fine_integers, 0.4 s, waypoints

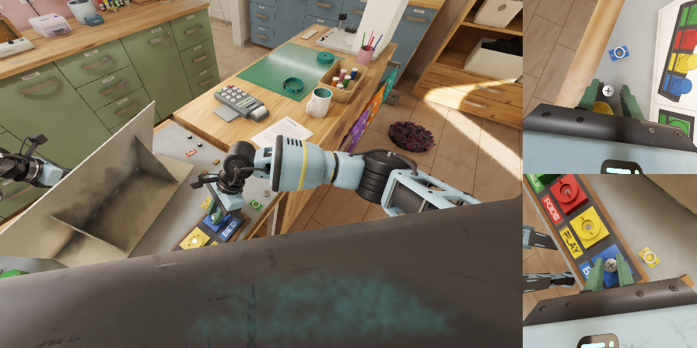R 361 85 67, -21 46 -86, 91 42 1, 23. L 573 509 65, 42 -29 -86, -57 -82 -1, 39. Base. Head -9 54. Camera 106 -11 597, 58 -9 -81, -16 -99 0
36069,8505,6746,-14397,-22503,-3966,2273,57293,50904,6459,27539,-8731,7578,3884,0,0,0,-1573,9439

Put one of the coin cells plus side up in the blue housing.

36082,8502,6736,-14398,-22505,-3969,1489,57251,50771,3773,27548,-8718,7566,3884,6,-7,2,-1569,9437
